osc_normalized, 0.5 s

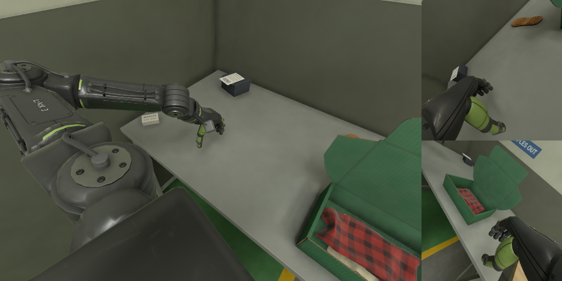R 336 -420 170, 13 12 -99, 75 64 17, 44, tips 15 17 124, 21 77 125, 4 77 125, -13 77 121, -28 79 110. L 334 410 125, 0 2 -100, -100 -10 0, 80, tips 15 1 125, 21 -94 125, 4 -94 125, -12 -94 122, -27 -96 107. Base. Head 52 48. Camera 68 62 592, 41 53 -74, 79 -61 0

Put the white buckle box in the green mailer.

[-0.002, 0.000, 0.001, 0.000, 0.000, 0.000, 0.08, 0.000, 0.000, 0.000, 0.000, 0.000, 0.000, 0.000, 0.000, 0.000, 0.000, 0.000, 0.000, 0.000, 0.000, 0.000, -0.278, 0.945, -0.103, -0.008, -0.018, 0.807, -0.66, 0.000, 0.000, 0.000, 0.000, 0.000, 0.000, 0.000, 0.000, 0.000, 0.000, 0.000, 0.000, 0.000, 0.000, 0.000, 0.000, 0.000, 0.000, 0.000, 0.000]
